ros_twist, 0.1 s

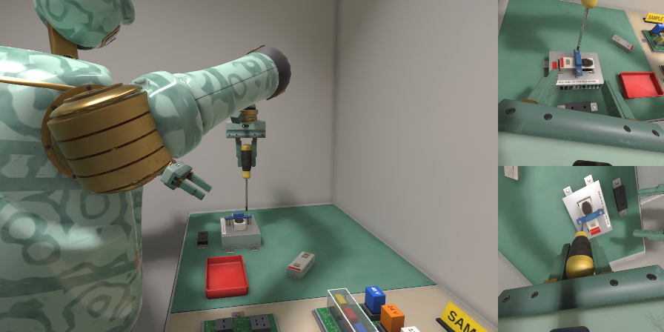R 529 64 232, -1 0 -100, -72 70 1, 29. L 433 153 147, 55 -62 -56, -75 -67 0, 70. Base. Camera -23 -586 388, 64 74 -19, 75 -66 -3

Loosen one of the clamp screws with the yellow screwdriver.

right_twist: {linear: {x: 0.023, y: -0.013, z: -0.070}, angular: {x: 0.00, y: 0.00, z: 0.34}}
right_gripper: {position: 0.000}
left_twist: {linear: {x: 0.000, y: 0.000, z: 0.000}, angular: {x: 0.00, y: 0.00, z: 0.00}}
left_gripper: {position: 0.070}
cmd_vel: {linear: {x: 0.000, y: 0.000}, angular: {z: 0.00}}
